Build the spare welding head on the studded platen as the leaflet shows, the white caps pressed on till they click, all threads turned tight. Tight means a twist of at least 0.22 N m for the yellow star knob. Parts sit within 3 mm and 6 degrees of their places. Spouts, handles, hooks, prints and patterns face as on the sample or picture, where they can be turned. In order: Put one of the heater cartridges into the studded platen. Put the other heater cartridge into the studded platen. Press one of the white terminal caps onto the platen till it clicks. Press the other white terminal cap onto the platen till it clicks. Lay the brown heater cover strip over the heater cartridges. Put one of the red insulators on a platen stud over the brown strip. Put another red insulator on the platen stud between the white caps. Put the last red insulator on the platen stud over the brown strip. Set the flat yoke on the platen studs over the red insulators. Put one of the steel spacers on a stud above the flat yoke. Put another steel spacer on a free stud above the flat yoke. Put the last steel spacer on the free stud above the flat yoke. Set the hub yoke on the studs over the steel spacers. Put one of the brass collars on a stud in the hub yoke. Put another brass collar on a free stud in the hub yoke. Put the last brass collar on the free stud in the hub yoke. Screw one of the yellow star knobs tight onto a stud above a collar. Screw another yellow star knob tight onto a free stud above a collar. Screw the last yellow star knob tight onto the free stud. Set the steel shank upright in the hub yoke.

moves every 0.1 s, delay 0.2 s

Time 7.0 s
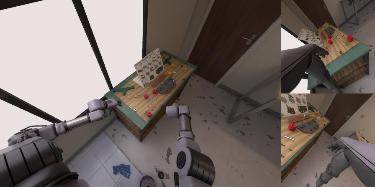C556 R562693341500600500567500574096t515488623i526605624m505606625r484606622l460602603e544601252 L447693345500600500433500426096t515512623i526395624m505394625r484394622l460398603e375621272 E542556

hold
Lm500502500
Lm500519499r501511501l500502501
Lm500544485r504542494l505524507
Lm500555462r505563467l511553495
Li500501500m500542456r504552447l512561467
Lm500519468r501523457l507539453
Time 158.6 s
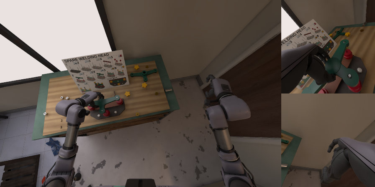C569 R598637311507594534518466592031t515515609i524578610m505543574r489540566l473538559e606640203 L432674300516599498468503405047t515485624i524419625m505427625r488457556l472460551e413647200 E500569

L500499500
hold
hold
hold
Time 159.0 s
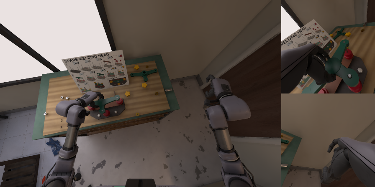C569 R598637311507594534518466592031t515515609i524578610m505543574r489540566l473538559e606640203 L432674300516599499469504405047t515485624i524419625m505427625r488457556l472460551e413647199 E500569

L500500500
L500502500
L500503500
L500502500
L500501501
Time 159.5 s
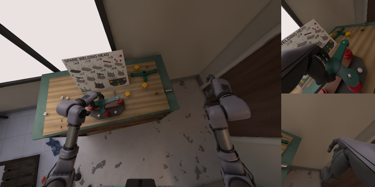C569 R598637311507594534518466592031t515515609i524578610m505543574r489540566l473538559e606640203 L432675299516599499469503405047t515485624i524419625m505427625r488457556l472460551e414647199 E500569

L500501501
hold
L499499500
hold
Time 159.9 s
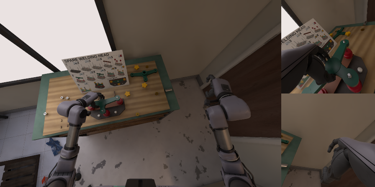C569 R598637311507594534518466592031t515515609i524578610m505543574r489540566l473538559e606640203 L432676300516599499469503405047t515485624i524419625m505427625r488457556l472460551e415647199 E500569

hold
L500507500
L500516500
L500523500
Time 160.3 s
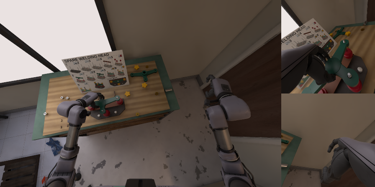C569 R598637311507594534518466592031t515515609i524578610m505543574r489540566l473538559e606640203 L432677300516599499469504405047t515485624i524419625m505427625r488457556l472460551e415647199 E500569

L500523500
L500518501
L500511500
L500504501
